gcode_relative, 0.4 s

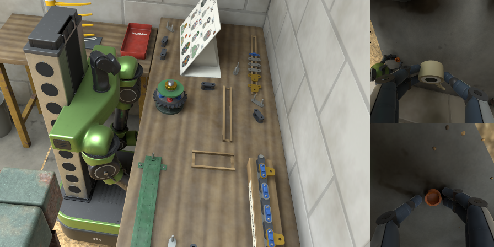R 538 47 19, 0 0 -100, -51 -86 0, 40, tips 0 -29 146, 12 28 146, -12 28 146. L 378 306 246, 21 -15 -97, -8 98 -17, 40, tips 0 28 145, 12 -30 146, -12 -29 146. Base. Camera 416 -1056 1894, -2 69 -72, 99 12 8

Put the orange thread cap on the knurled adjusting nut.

T1 G91 G1 X0.6 Y-0.7 Z-1.1 A0.0 B0.0 C0.0 S24.8
T1 M100 (thumb) 0.0 4.6 0.0
T1 M100 (index) 0.0 -3.5 0.0
T1 M100 (middle) 0.0 -3.1 0.0
T2 G91 G1 X0.0 Y0.0 Z0.0 A0.0 B0.0 C0.0 S25.3
